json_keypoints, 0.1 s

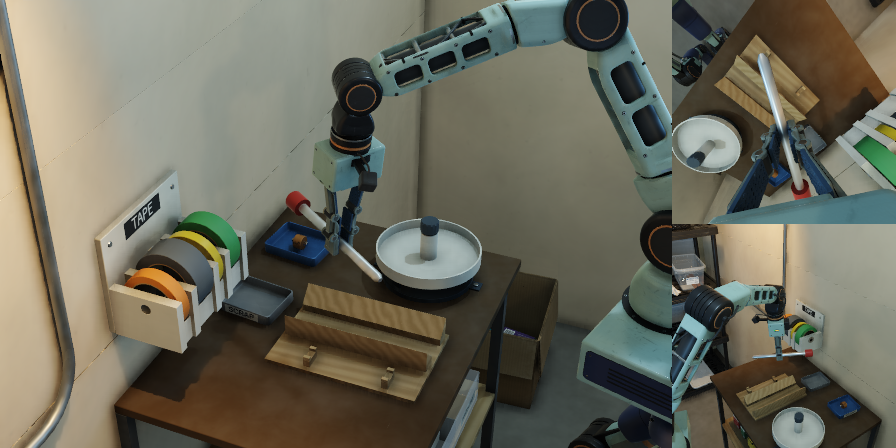R 486 279 220, 10 3 -99, 27 96 6, 14. Base. Camera -394 1351 1176, 53 -64 -56, -77 -63 -1
{"arm": {"points": [473.5, 275.3, 338.9, 481.3, 262.3, 218.6, 490.6, 295.3, 220.5]}, "base": [0.0, 0.0, 0.000]}

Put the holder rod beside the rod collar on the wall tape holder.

{"arm": {"points": [485.4, 263.4, 349.1, 499.2, 259.5, 229.6, 507.5, 277.6, 231.6]}, "base": [-0.1, 0.2, 0.000]}
